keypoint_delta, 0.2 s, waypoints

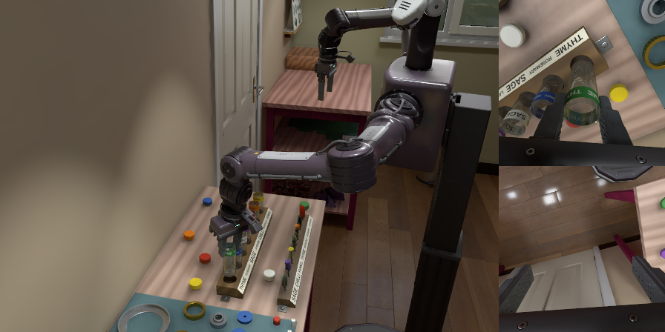R 299 546 1742, 0 100 0, -41 0 -91, 110. L -48 773 1044, -10 98 14, -80 1 -60, 35. Base. Camera 912, 0 44 90, 100 -1 0

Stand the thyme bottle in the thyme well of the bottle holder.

R500500501500500499500500499 L501514499527500521471501480 B500500500
